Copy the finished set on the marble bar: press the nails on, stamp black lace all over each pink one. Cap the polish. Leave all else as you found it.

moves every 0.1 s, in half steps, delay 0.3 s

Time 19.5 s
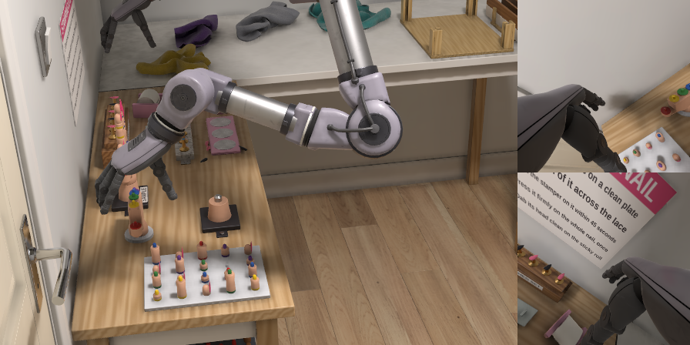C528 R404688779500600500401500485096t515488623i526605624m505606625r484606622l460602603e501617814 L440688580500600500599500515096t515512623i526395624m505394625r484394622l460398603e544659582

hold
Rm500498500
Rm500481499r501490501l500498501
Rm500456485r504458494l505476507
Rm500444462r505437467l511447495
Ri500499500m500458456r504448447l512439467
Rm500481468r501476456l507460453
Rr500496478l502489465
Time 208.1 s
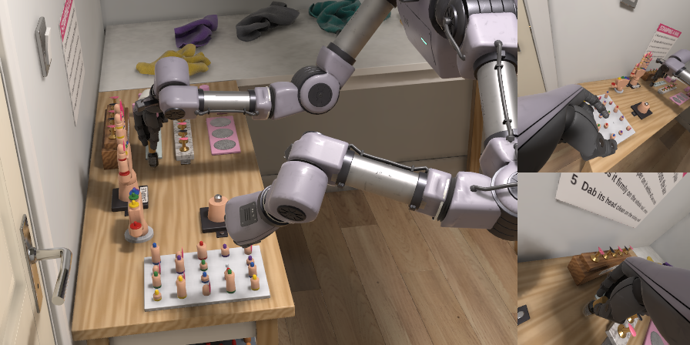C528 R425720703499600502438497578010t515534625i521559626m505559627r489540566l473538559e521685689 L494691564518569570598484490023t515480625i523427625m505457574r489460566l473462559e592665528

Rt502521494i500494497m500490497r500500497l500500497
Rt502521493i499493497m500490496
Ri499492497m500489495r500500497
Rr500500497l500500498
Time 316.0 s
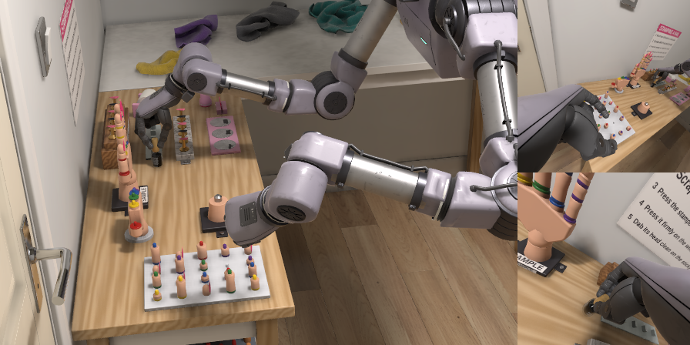C528 R428721703497600500400497491007t517536624i521558625m505557624r488543556l472540551e531694703 L494691564518569570598485490023t515480625i523427625m505457574r489460566l473462559e592664528

hold
Rt500523491i499486495
hold
hold
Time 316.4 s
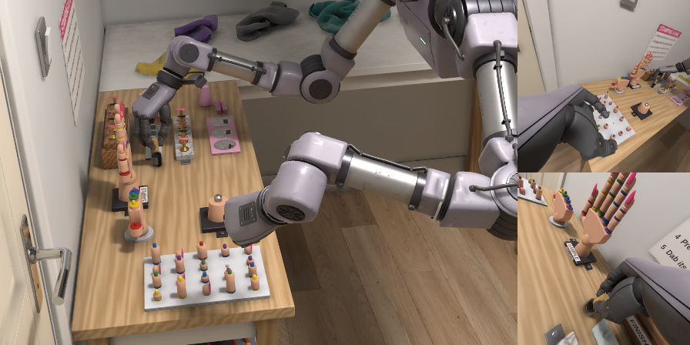C528 R428721703497600498425497434006t518536624i521558625m505557625r488543556l472540551e525691718 L494691564518569570598485490023t515480625i523427625m505457574r489460566l473462559e592665528

R503504498
R502494499
R497486499
R494480501t500523491
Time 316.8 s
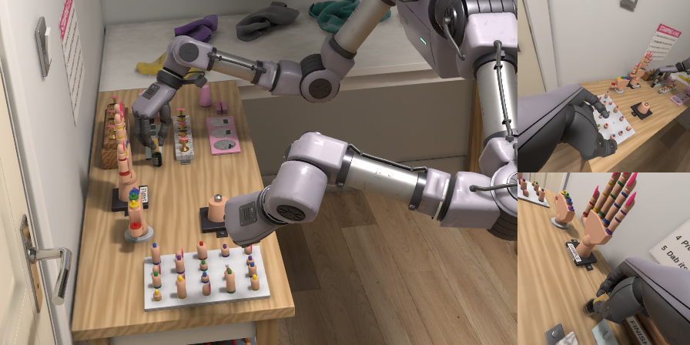C528 R428721703497600498425496434007t517536624i521558625m505557625r488543556l472540551e525691719 L494691564518569570598485490023t515480625i523427625m505457574r489460566l473462559e592665528

R497486502
hold
R500500500
hold
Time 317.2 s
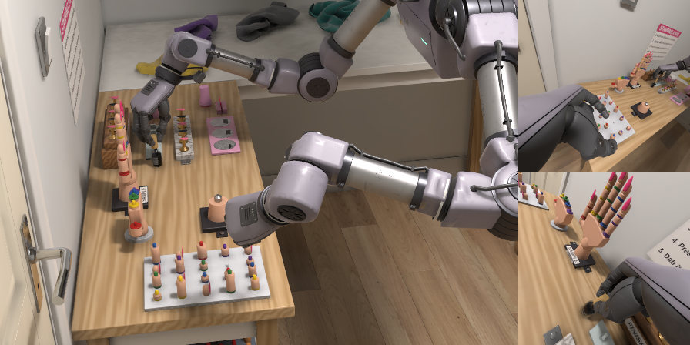C528 R427718703498600498425497434006t516536624i521558625m505557625r488543556l472540551e523690719 L494691564518569570598485490023t515480625i523427625m505457574r489460566l473462559e592665528

hold
hold
hold
R502486499500508500500
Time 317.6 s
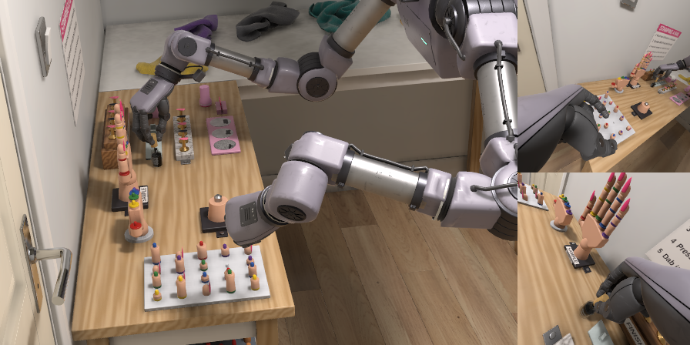C528 R427718703498600498425497434007t516536624i521558625m505558625r488543556l472540551e523689719 L494691564518569570598485490023t515480625i523427625m505457574r489460566l473462559e592664528

R502470499500518500500
R502458499500530500500
R502454499500540500500
R501462497500552500500
R499472498500560500500t500523491
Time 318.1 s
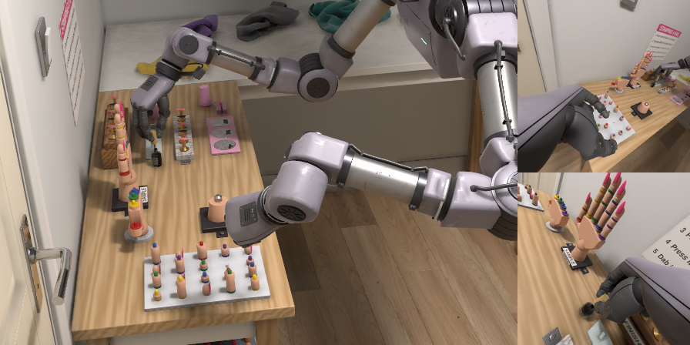C528 R428715703498600498421497439007t516536624i521558625m505558625r488543556l472540551e523690718 L494691564518569570598484490023t515480625i523427625m505457574r489460566l473462559e592664528

R499482498500548500500
R499488498502532499500
R498494501502516499500
hold
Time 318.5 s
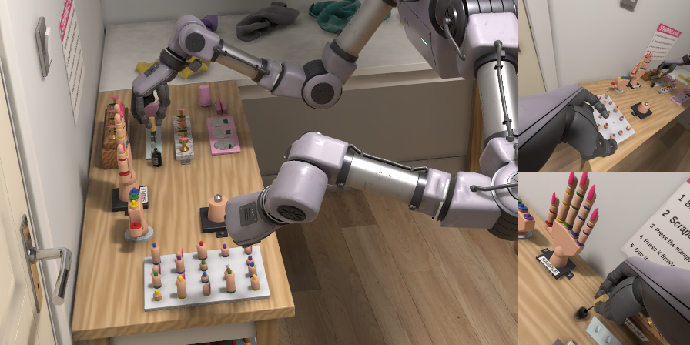C528 R428707703497600498404497471007t516536624i521558625m505558625r488543556l472540551e525691710 L494691564518569570598484490023t515480625i523427625m505457574r489460566l473462559e592665528

hold
Rt504523491i499489495m500488494
hold
hold
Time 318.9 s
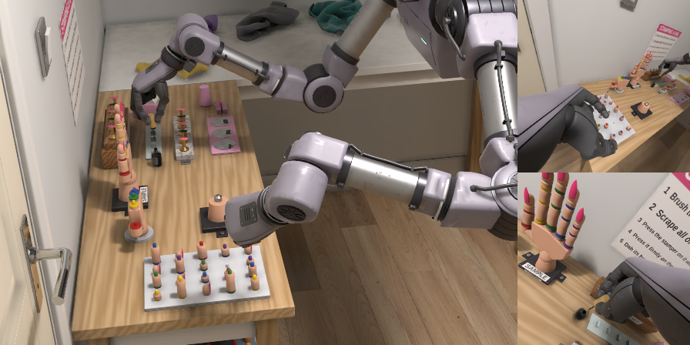C528 R428705703498600499401497485007t513536624i521556625m505559625r488543556l472540551e525691706 L494691564518569570598484490023t515480625i523427625m505457574r489460566l473462559e592665528

R516504507498500501500
R532510516494500501500
R558518529488500500500t506523491i499490496m500487494
R576522540485502497500
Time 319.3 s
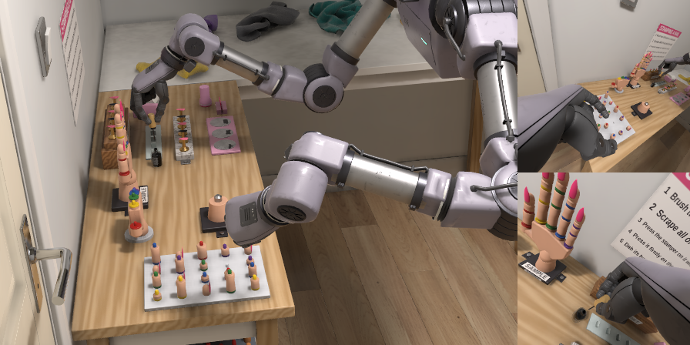C528 R428705703498600499401497485006t512536624i521556625m505559625r488543556l472540551e525691706 L494691564518569570598484490023t515480625i523427625m505457574r489460566l473462559e592665528

R585526544483500498500
R586526545483500498500
R588526544483500498500
R588526544483500498500
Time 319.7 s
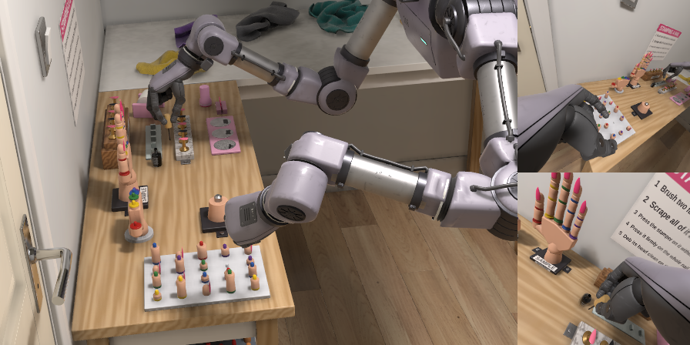C528 R438708708497600492401496486007t513536624i521556625m505559625r488543556l472540551e536697716 L494691564518569570598484490023t515480625i523427625m505457574r489460566l473462559e592664528

R586526545481500499500t506523491
R579524542483500498500
R566518534485500497500t506521492i499491496m500489495
R542512522490500499500t505519493i499491497m500490496
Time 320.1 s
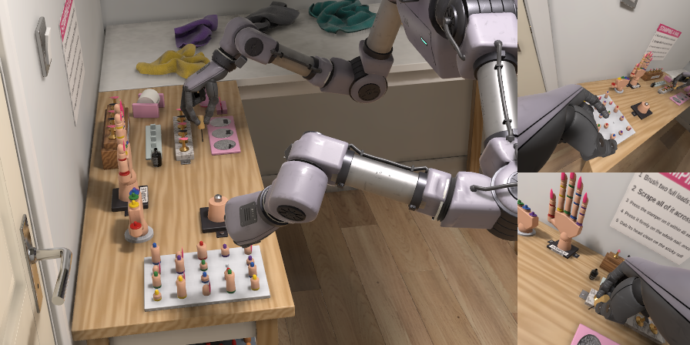C528 R457714717498598481401495486007t513536624i521556625m505559625r488543556l472540551e556699741 L494691564518569570598484490023t515480625i523427625m505457574r489460566l473462559e592664528

R519506510t504517494i499492497m500492496
R505502501497500499500
Rt502517494m500493497
Rt501517494
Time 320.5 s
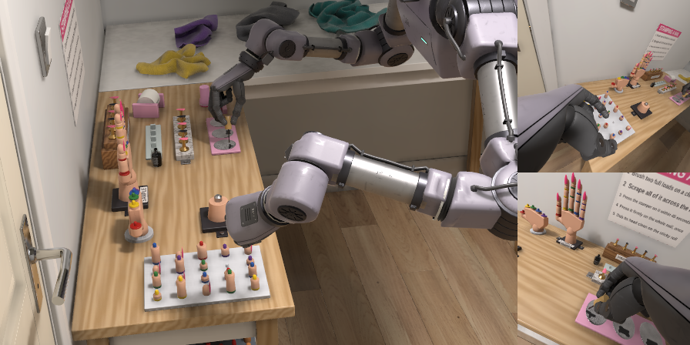C528 R471717724499596471401495487007t516536624i521557625m505558625r488543556l472540551e572687766 L494691564518569570598484490023t515480625i523427625m505457574r489460566l473462559e592664528

hold
hold
R499510503
R499520505
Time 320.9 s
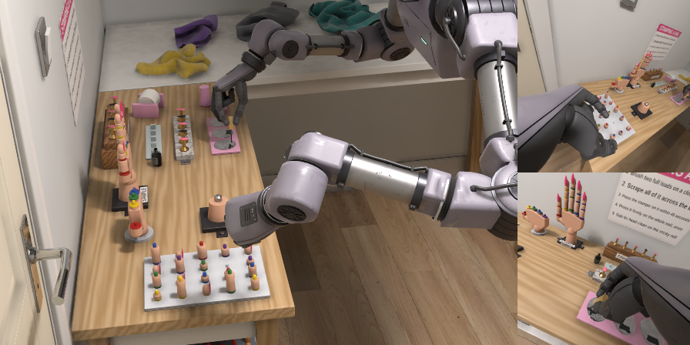C528 R471718724499595470401495487007t517536624i521558625m505558625r488543556l472540551e573685767 L494691564518569570598484490023t515480625i523427625m505457574r489460566l473462559e592665528

R499520510
R498512517
R497504523t500517494
R496502525
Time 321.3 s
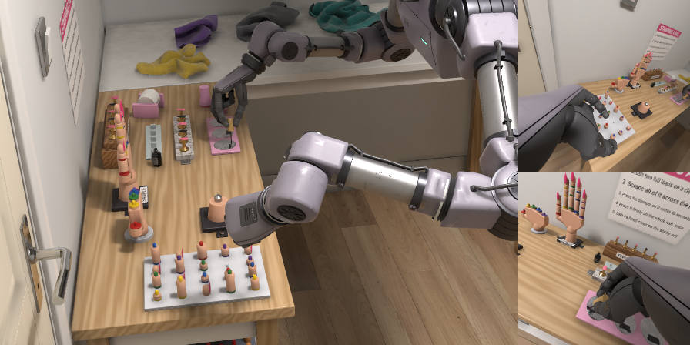C528 R471720725499595470401495487007t517536624i521558625m505558625r488543556l472540551e574686767 L494691564518569570598484490023t515480625i523427625m505457574r489460566l473462559e592665528

R498500524
R498498520
R499488514
R498474508
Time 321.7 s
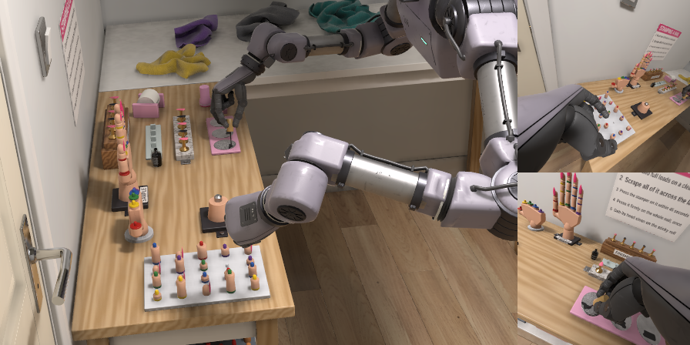C528 R470721729499595470401495487007t516536624i521558625m505558625r488543556l472540551e573682771 L494691564518569570598484490023t515480625i523427625m505457574r489460566l473462559e592665528

R500468507
R500468507
R499480503
hold
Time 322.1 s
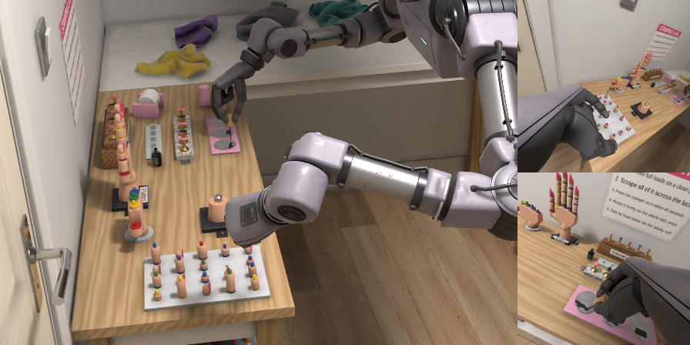C528 R470719732499595470401495487007t516536624i521558625m505558625r488543556l472540551e572676777 L494691564518569570598484490023t515480625i523427625m505457574r489460566l473462559e592665528

hold
hold
hold
R490490494503500501500t500516494
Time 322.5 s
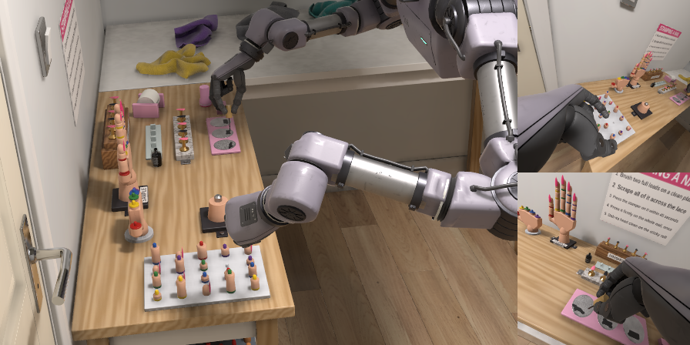C528 R470714733499595470401495487007t516536624i521558625m505558625r488543556l472540551e571670782 L494691564518569570598484490023t515480625i523427625m505457574r489460566l473462559e592665528

R478480485505500501500
R454478469510500501500
R434484453513500502500
R420488437515500503500t501519493i499490496m500491496
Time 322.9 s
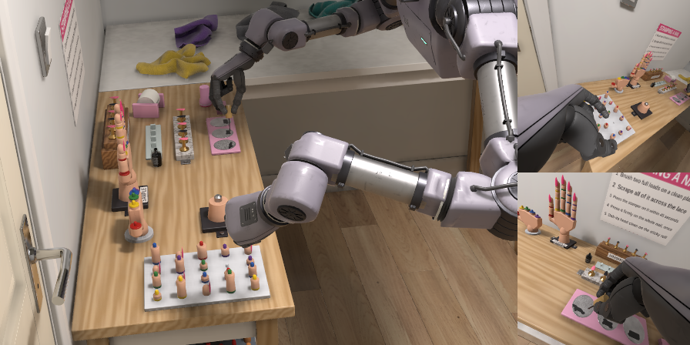C528 R469714733499596471401495487007t516536624i521558625m505558625r488543556l472540551e571671781 L494691564518569570598484490023t515480625i523427625m505457574r489460566l473462559e592665528

R414488434520500502500t501521492i499489496m500490495
R414488434520500502500t501523491i499488495m500489494
R414486434520500502500
R414486434520500502500
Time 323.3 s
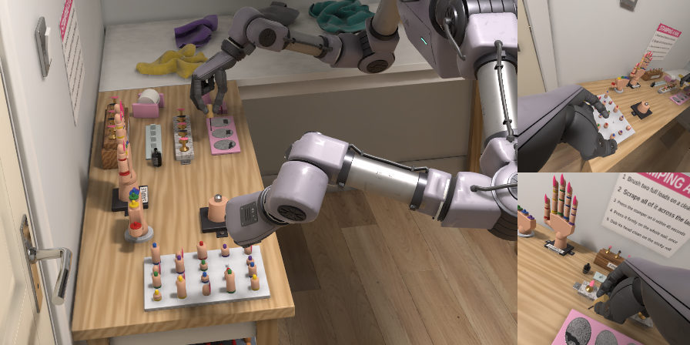C528 R457710724498598478401495487007t515536624i521557625m505558625r488543556l472540551e557693754 L494691564518569570598484490023t515480625i523427625m505457574r489460566l473462559e592665528

R418488437520500502500t502523491m500489495
R431490448517500502500
R450492462513500502500
R476498482
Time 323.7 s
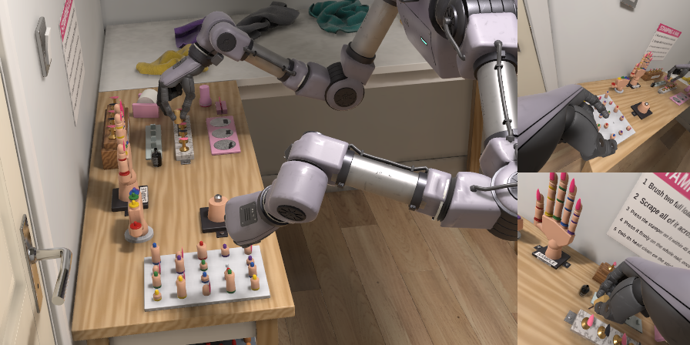C528 R439707711496600491401495486007t515536624i521557625m505558625r488543556l472540551e537697720 L494691564518569570598484490023t515480625i523427625m505457574r489460566l473462559e592665528

R493500495
R498502501501500502500
hold
hold
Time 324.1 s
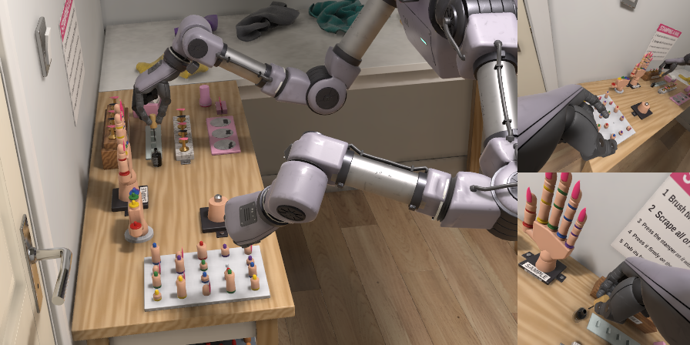C528 R428705702495600500401495485007t515536624i521557625m505558625r488543556l472540551e527692705 L494691564518569570598484490023t515480625i523427625m505457574r489460566l473462559e592665528

hold
R519506510497500499500
R541512523492500498500
R569522539485500497500
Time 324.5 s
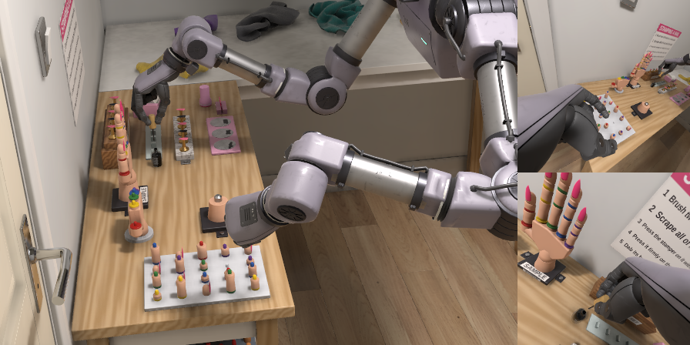C528 R428706702495600500401495485007t515536624i521557625m505558625r488543556l472540551e527692705 L494691564518569570598484490023t515480625i523427625m505457574r489460566l473462559e592665528

R588528549482500497500
R600532553479500496500
R602532552476500495500
R600532553478500494500
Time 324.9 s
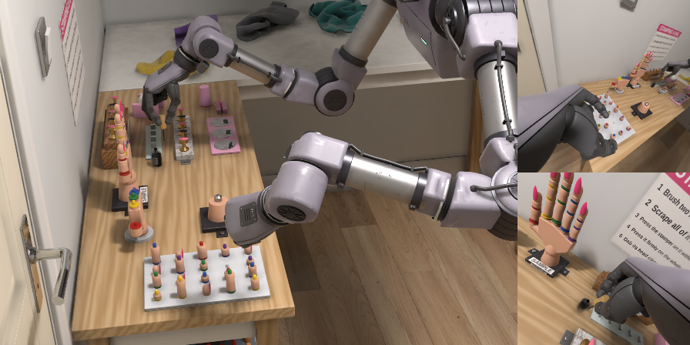C528 R435708707495600495401495486007t515536624i521557625m505558625r488543556l472540551e534696713 L494691564518569570598484490023t515480625i523427625m505457574r489460566l473462559e592664528

R600532553478498494500
R589530546479498496500
R570526538482500497500
R538522526
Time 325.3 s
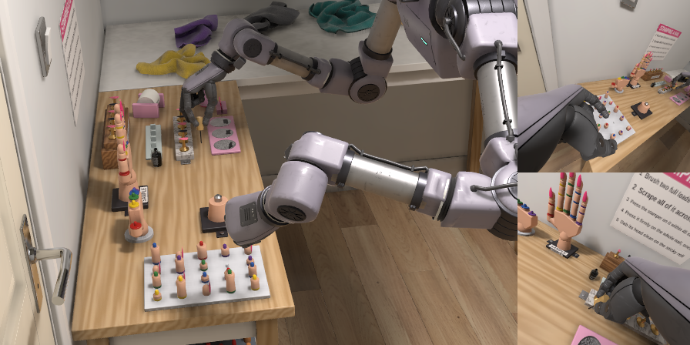C528 R456715717498598480401496487007t515536624i521557625m505558625r488543556l472540551e556699741 L494691564518569570598484490023t515480625i523427625m505457574r489460566l473462559e592664528

R512518521
R499510522
R495504528
R496502530t503520492i499490496m500490495
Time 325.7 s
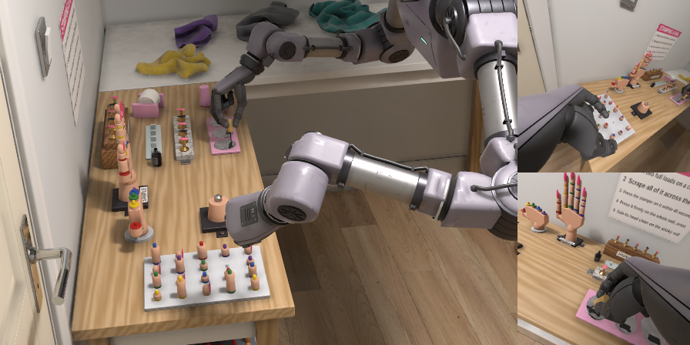C528 R471720725501595470401497486007t515536624i521557625m505558625r488543556l472540551e573686767 L494691564518569570598484490023t515480625i523427625m505457574r489460566l473462559e592664528

R495498524t503516495i499492498m500491496
R494482510502500499500
R486460496504500500500
R466434478510500501500i499492497
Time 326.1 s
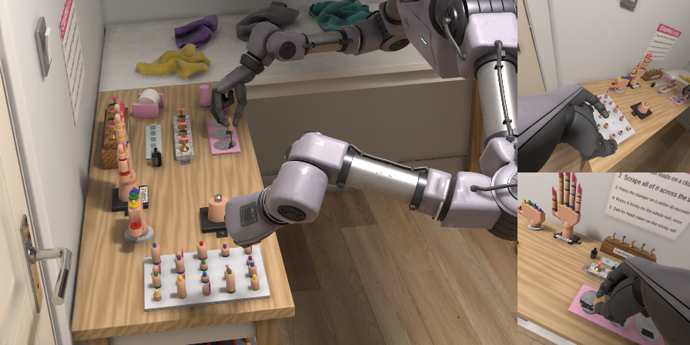C528 R471721730501595469401497486007t514536624i521557625m505559625r488543556l472540551e573680773 L494691564518569570598484490023t515480625i523427625m505457574r489460566l473462559e592665528

R447424464515500503500
R427444450518500503500t502518493i499491496
R414470439518500503500t502519493m500490495
R407490431517500502500t502521492i499490496m500489495
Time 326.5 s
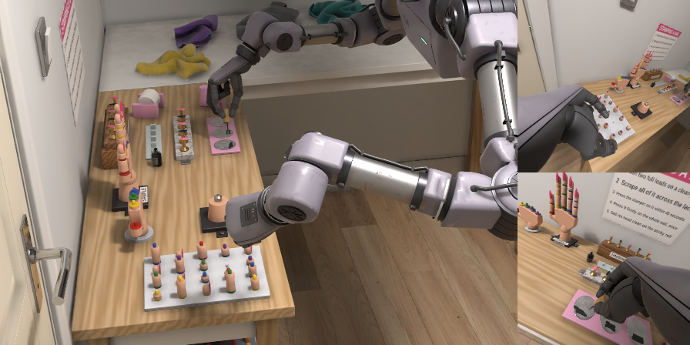C528 R467714730501596473401497486007t515535625i521557626m505558625r488543556l472540551e568679773 L494692564518569570598484490023t515480625i523427625m505457574r489460566l473462559e592665528

R405498430519500501500t503523491i499488495m500488494
R401500428520500502500
R405500430520500502500
R426500443517498502500
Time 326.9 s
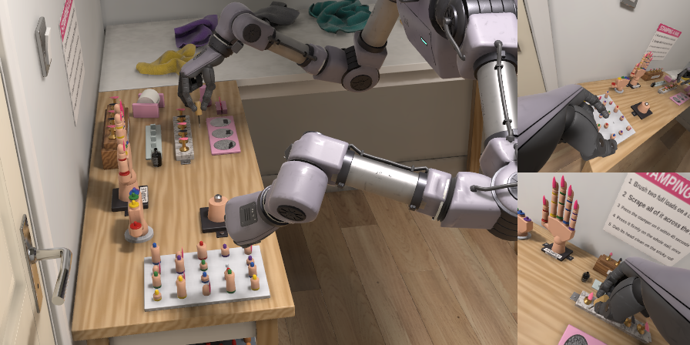C528 R450706719499599484401496486007t515536624i521557625m505558625r488543556l472540551e547697740 L494691564518569570598484490023t515480625i523427625m505457574r489460566l473462559e592665528

R446500457513498502500
R472502479
Rt502517494i499492497m500491496
R500500500501500502500t502516494
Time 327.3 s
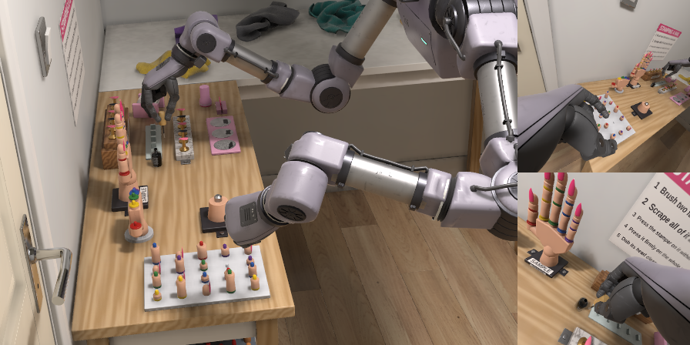C528 R431706705498600496401497485007t515536624i521557625m505558625r488543556l472540551e528693710 L494691564518569570598484490023t515480625i523427625m505457574r489460566l473462559e592665528

R500500500
hold
hold
hold
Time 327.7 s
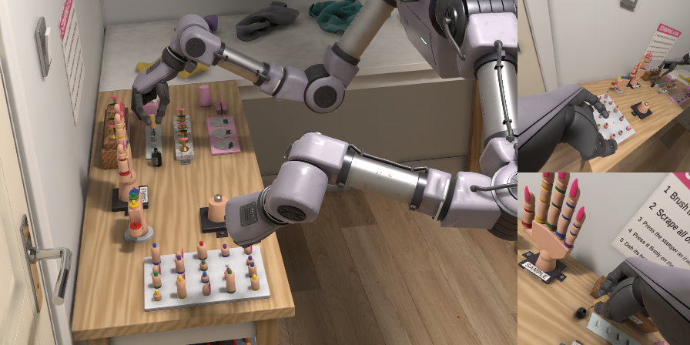C528 R428706703497600499401497485007t515536624i521557625m505558625r488543556l472540551e526692706 L494691564518569570598484490023t515480625i523427625m505457574r489460566l473462559e592665528

R498514501502500499500
R497530499504500500500
R499546498
R501554497
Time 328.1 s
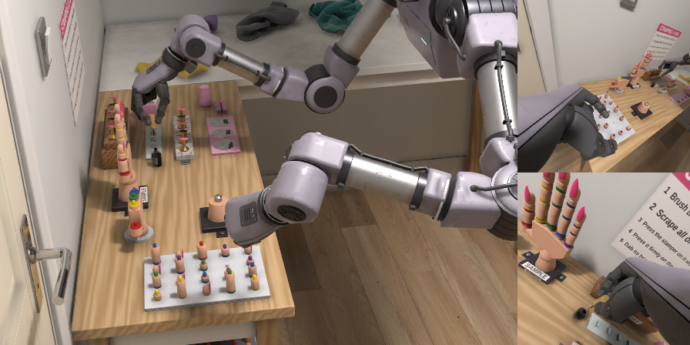C528 R428706703497600500401497485007t515535624i521557625m505558625r488543556l472540551e526692706 L494691564518569570598484490023t515480625i523427625m505457574r489460566l473462559e592665528

R500552500
R500534500
R500500500
R503468501
